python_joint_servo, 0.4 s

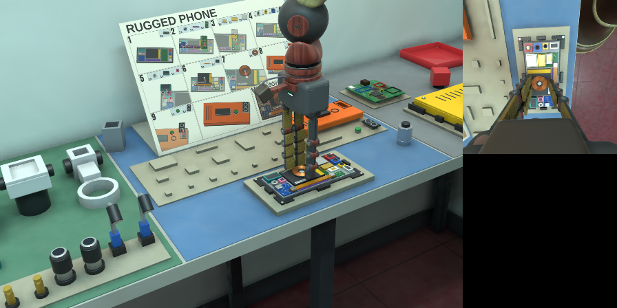R joints -47 31 27 102 -3 19 133, 386 369 41, 2 -1 -100, -99 -12 -1, 38. Torso joints 256. Camera -375 778 545, 83 -29 -48, -36 -93 -6
arm.servo_j([-0.813, 0.546, 0.468, 1.786, -0.058, 0.334, 2.318])
arm.gripper.move(0.038)
torso.move(0.256)

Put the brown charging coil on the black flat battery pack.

arm.servo_j([-0.813, 0.551, 0.468, 1.782, -0.057, 0.335, 2.317])
arm.gripper.move(0.052)
